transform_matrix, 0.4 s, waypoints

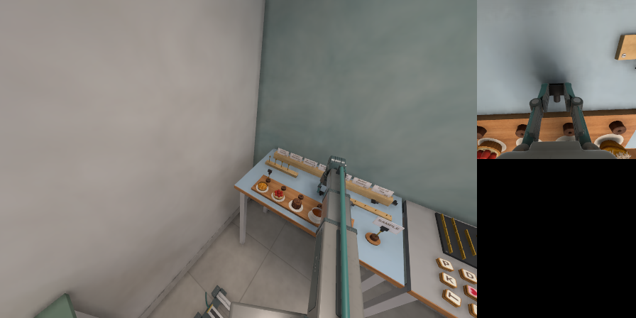R 745 -245 31, 0 0 -100, -52 -85 0, 25. Base. Camera 40 181 795, 78 10 -62, 13 -99 0
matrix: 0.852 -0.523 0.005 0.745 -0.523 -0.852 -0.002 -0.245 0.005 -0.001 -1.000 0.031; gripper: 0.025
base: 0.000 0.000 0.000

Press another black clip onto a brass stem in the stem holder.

matrix: 0.472 -0.881 0.003 0.754 -0.881 -0.472 -0.001 -0.225 0.003 -0.002 -1.000 0.035; gripper: 0.018
